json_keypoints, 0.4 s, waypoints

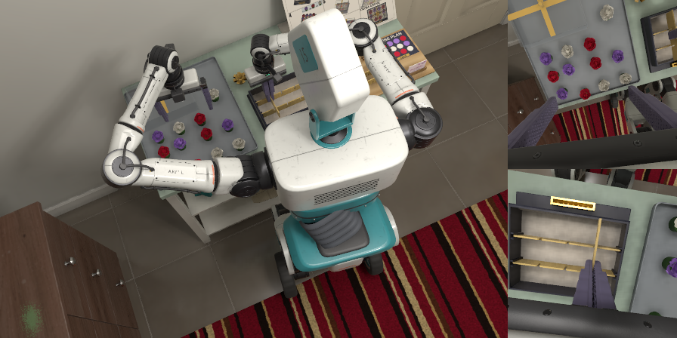R 439 87 70, -7 -1 -100, -15 99 0, 2. L 344 356 270, 0 0 -100, 0 -100 0, 128. Base. Camera -426 207 1461, 40 0 -92, -24 -96 -11
{"right": {"points": [447.8, 89.0, 190.0, 440.8, 76.5, 70.3, 437.5, 98.5, 70.3]}, "left": {"points": [343.7, 356.3, 389.9, 343.8, 282.3, 269.9, 343.7, 430.3, 269.9]}, "base": [0.0, 0.0, 0.000]}

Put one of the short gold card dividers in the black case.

{"right": {"points": [443.7, 87.9, 180.7, 442.2, 77.8, 60.7, 439.1, 98.0, 60.8]}, "left": {"points": [343.7, 356.4, 389.8, 343.9, 282.4, 269.8, 343.7, 430.4, 269.8]}}
